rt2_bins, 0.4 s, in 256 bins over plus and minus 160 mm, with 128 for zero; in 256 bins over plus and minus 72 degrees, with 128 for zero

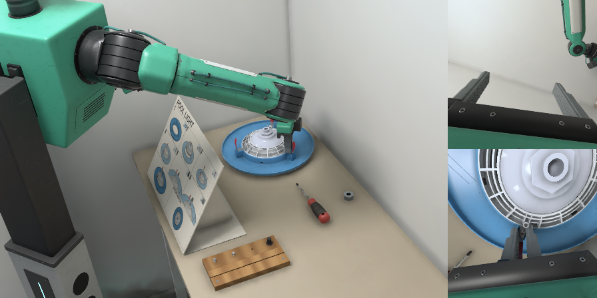R 594 -406 49, 0 0 -100, 98 21 0, 13. L 412 -59 407, 57 -78 27, 14 -23 -96, 110. Base. Camera -864 -1083 1202, 69 44 -58, 47 -88 -10

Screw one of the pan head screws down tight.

0 129 128 128 128 128 114 237 128 128 128 128 128 128 0 128 128 128
